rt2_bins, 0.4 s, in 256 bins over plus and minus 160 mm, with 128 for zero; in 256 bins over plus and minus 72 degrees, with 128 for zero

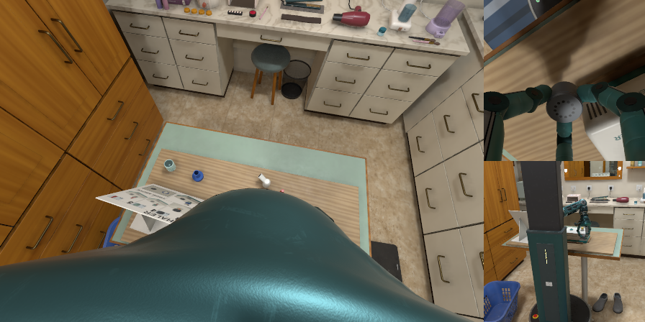R 167 -194 102, 0 0 -100, 90 43 0, 33, tips 0 -25 152, 21 12 152, -21 12 151. Base. Head 9 63. Camera 92 10 894, 45 7 -89, 15 -99 0

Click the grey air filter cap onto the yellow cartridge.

0 183 140 176 128 129 185 224 128 128 128 128 128 128 128 128 128 128 128 128 128 128
